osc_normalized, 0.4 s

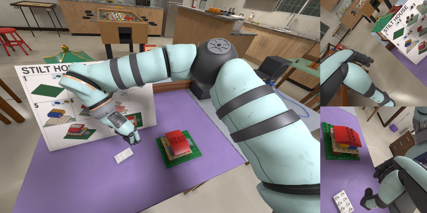R 429 -33 902, -1 -1 -100, -78 -62 1, 17, tips 14 18 90, 14 58 91, 5 37 62. L 395 338 1154, 0 0 -100, -100 0 0, 81, tips 13 10 103, 18 -89 104, 3 -90 105. Base. Head -21 29. Camera 223 -30 1244, 65 -31 -69, -34 -93 10

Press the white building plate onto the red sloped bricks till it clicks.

[0.035, 0.130, -0.391, 0.000, -0.001, -0.439, 0.67, 0.000, 0.008, 0.000, 0.002, -0.013, -0.001, 0.006, 0.000, 0.000, 0.000, -0.002, 0.000, 0.000, 0.000, 0.000, -1.00, 0.000, 0.000, 0.000, 0.000, 0.000, 0.000, 0.000, 0.000, 0.000, 0.000, 0.000, 0.000, 0.000, 0.000]
